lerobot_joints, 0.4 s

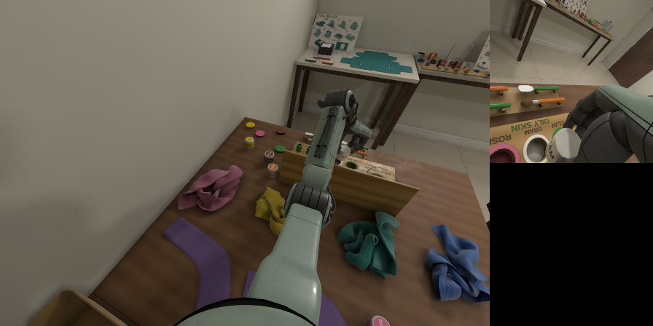R joints 24 59 58 -27 -92 42, 759 -396 115, 0 1 -100, 28 -96 -1, 39, tips 19 25 148, 31 84 150, 7 82 149, -13 51 67. Torso joints 481. Base. Head 0 44. Camera 112 -1 666, 72 0 -70, 0 -100 0
{"j1.pos": 24.3, "j2.pos": 59.2, "j3.pos": 58.5, "j4.pos": -27.2, "j5.pos": -91.7, "j6.pos": 42.5, "grip.pos": 34, "thumb_x.pos": 19.0, "thumb_y.pos": 25.3, "thumb_z.pos": 148.5, "index_x.pos": 31.4, "index_y.pos": 84.0, "index_z.pos": 150.1, "middle_x.pos": 7.4, "middle_y.pos": 82.4, "middle_z.pos": 149.1, "ring_x.pos": -13.5, "ring_y.pos": 51.3, "ring_z.pos": 67.4, "t1.pos": 481.4, "forward.pos": 0.0, "left.pos": 0.0, "turn_left.pos": 0.0, "pan.pos": 0.0, "tilt.pos": 44.1}

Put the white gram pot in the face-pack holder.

{"j1.pos": 24.5, "j2.pos": 59.5, "j3.pos": 57.5, "j4.pos": -27.8, "j5.pos": -91.4, "j6.pos": 43.4, "grip.pos": 21, "thumb_x.pos": 22.1, "thumb_y.pos": 52.3, "thumb_z.pos": 141.6, "index_x.pos": 29.3, "index_y.pos": 68.5, "index_z.pos": 146.4, "middle_x.pos": 7.4, "middle_y.pos": 71.6, "middle_z.pos": 145.0, "ring_x.pos": -13.5, "ring_y.pos": 50.5, "ring_z.pos": 67.9, "t1.pos": 481.4, "forward.pos": 0.0, "left.pos": 0.0, "turn_left.pos": 0.0, "pan.pos": 0.1, "tilt.pos": 44.1}
